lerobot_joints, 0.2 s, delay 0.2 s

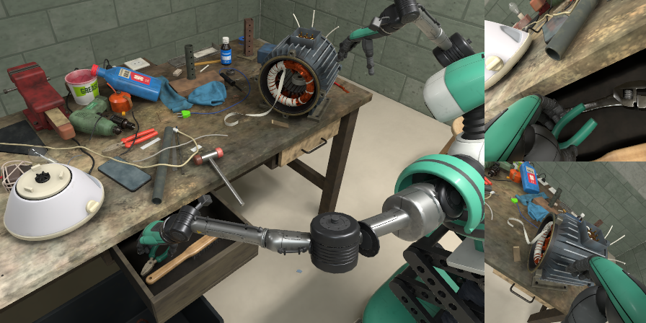R joints 142 18 -63 90 75 -111 65, 568 -5 379, 0 0 -100, 100 0 0, 96, tips 15 -12 123, 21 106 124, 4 106 125, -13 107 122, -28 104 102. L joints -19 99 31 57 115 -42 -15, 592 701 47, 2 0 -100, -95 -30 -2, 46, tips 15 -26 123, 21 -88 126, 4 -85 125, -13 -82 122, -28 -85 109. Torso joints 15. Camera -31 958 906, 58 -50 -65, -65 -76 1
{"right_j1.pos": 142.1, "right_j2.pos": 18.4, "right_j3.pos": -63.5, "right_j4.pos": 89.6, "right_j5.pos": 75.2, "right_j6.pos": -111.1, "right_j7.pos": 65.2, "right_grip.pos": 100, "right_thumb_x.pos": 14.9, "right_thumb_y.pos": -12.0, "right_thumb_z.pos": 123.1, "right_index_x.pos": 21.1, "right_index_y.pos": 105.6, "right_index_z.pos": 124.2, "right_middle_x.pos": 3.9, "right_middle_y.pos": 106.3, "right_middle_z.pos": 125.3, "right_ring_x.pos": -12.6, "right_ring_y.pos": 106.7, "right_ring_z.pos": 121.6, "right_little_x.pos": -28.1, "right_little_y.pos": 104.4, "right_little_z.pos": 102.2, "left_j1.pos": -18.6, "left_j2.pos": 99.4, "left_j3.pos": 31.4, "left_j4.pos": 57.3, "left_j5.pos": 114.8, "left_j6.pos": -42.0, "left_j7.pos": -15.5, "left_grip.pos": 48, "left_thumb_x.pos": 14.7, "left_thumb_y.pos": -25.9, "left_thumb_z.pos": 123.4, "left_index_x.pos": 20.5, "left_index_y.pos": -87.8, "left_index_z.pos": 126.3, "left_middle_x.pos": 3.7, "left_middle_y.pos": -85.3, "left_middle_z.pos": 125.0, "left_ring_x.pos": -12.8, "left_ring_y.pos": -82.4, "left_ring_z.pos": 121.7, "left_little_x.pos": -27.8, "left_little_y.pos": -85.2, "left_little_z.pos": 109.3, "t1.pos": 15.2}

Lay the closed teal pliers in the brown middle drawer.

{"right_j1.pos": 142.0, "right_j2.pos": 18.5, "right_j3.pos": -63.5, "right_j4.pos": 89.7, "right_j5.pos": 75.2, "right_j6.pos": -111.1, "right_j7.pos": 65.2, "right_grip.pos": 100, "right_thumb_x.pos": 14.9, "right_thumb_y.pos": -12.0, "right_thumb_z.pos": 123.1, "right_index_x.pos": 21.1, "right_index_y.pos": 105.6, "right_index_z.pos": 124.2, "right_middle_x.pos": 3.9, "right_middle_y.pos": 106.3, "right_middle_z.pos": 125.3, "right_ring_x.pos": -12.6, "right_ring_y.pos": 106.7, "right_ring_z.pos": 121.6, "right_little_x.pos": -28.2, "right_little_y.pos": 104.3, "right_little_z.pos": 102.2, "left_j1.pos": -23.5, "left_j2.pos": 101.1, "left_j3.pos": 33.0, "left_j4.pos": 54.5, "left_j5.pos": 121.9, "left_j6.pos": -41.3, "left_j7.pos": -22.4, "left_grip.pos": 32, "left_thumb_x.pos": 17.8, "left_thumb_y.pos": -60.3, "left_thumb_z.pos": 108.7, "left_index_x.pos": 20.2, "left_index_y.pos": -67.6, "left_index_z.pos": 125.0, "left_middle_x.pos": 4.5, "left_middle_y.pos": -66.5, "left_middle_z.pos": 121.7, "left_ring_x.pos": -12.7, "left_ring_y.pos": -78.1, "left_ring_z.pos": 120.7, "left_little_x.pos": -27.8, "left_little_y.pos": -85.2, "left_little_z.pos": 109.2, "t1.pos": 15.3}
